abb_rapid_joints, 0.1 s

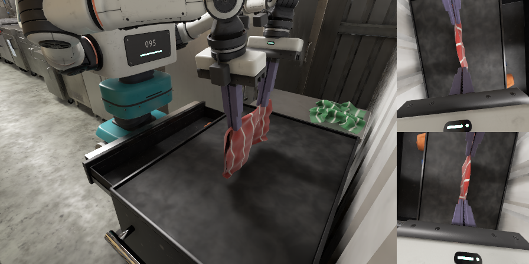R joints 116 25 -107 65 -59 85 -53, 575 -137 1130, 6 21 -98, 100 0 6, 2. L joints 115 8 -107 53 -56 84 -47, 575 18 1131, 5 -21 -98, -100 0 -5, 2. Torso joints 401. Base. Camera 780 -538 1382, -52 67 -53, 79 61 0
T_ROB_R: MoveAbsJ [116.2,25.4,-107.3,65.0,-58.6,85.2,-53.0], vmax, fine, tool0;
T_ROB_R: g_MoveTo 2.2;
T_ROB_L: MoveAbsJ [114.9,7.5,-107.0,53.4,-55.6,84.3,-47.1], vmax, fine, tool0;
T_ROB_L: g_MoveTo 2.4;
Set_torso [401.4];
Set_base [0.0,0.0,0.0];

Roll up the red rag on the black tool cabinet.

T_ROB_R: MoveAbsJ [117.2,25.2,-109.0,65.7,-59.9,81.7,-53.5], vmax, fine, tool0;
T_ROB_R: g_MoveTo 0.0;
T_ROB_L: MoveAbsJ [115.1,7.8,-107.4,54.2,-57.8,81.2,-47.4], vmax, fine, tool0;
T_ROB_L: g_MoveTo 5.5;
